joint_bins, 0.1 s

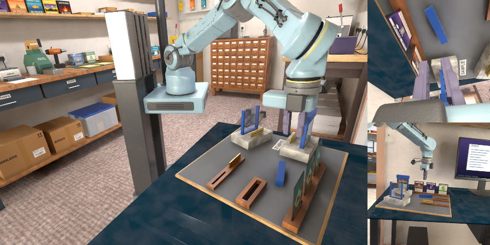R joints 40 59 -34 64 13 74 29, 444 -543 137, 4 -3 -100, -83 55 -5, 17. Torso joints 497. Base. Camera 281 -1010 359, -20 90 -40, 98 18 -7

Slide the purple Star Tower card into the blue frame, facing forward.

134 137 129 106 123 139 126 61 128 128 128 128
